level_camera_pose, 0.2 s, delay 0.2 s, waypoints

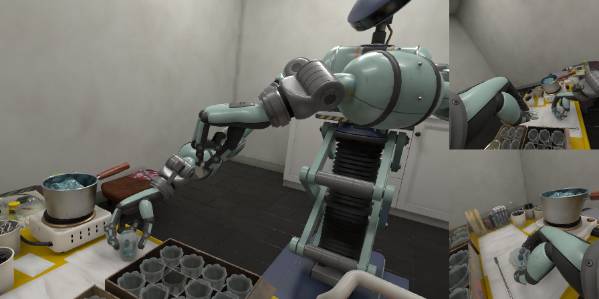R -184 360 568, 9 74 -67, -99 0 -14, 37, tips 15 20 125, 24 71 126, 6 72 125, -10 41 66. L -24 133 476, -35 93 14, 94 35 1, 0, tips 14 -37 125, 17 -54 126, 7 -45 64, -10 -42 57. Camera 896, 2 22 97, 100 -8 0
R454590392509574433401500486037t500500500i500500500m500500500r500500500 L494533369465593514594535501000t500500500i500500500m500500500r500500500

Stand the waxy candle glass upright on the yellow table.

R454588392509574433401500486035t500499500i499500500m501493500 L494533369465593515594535502000t502490497i501509497
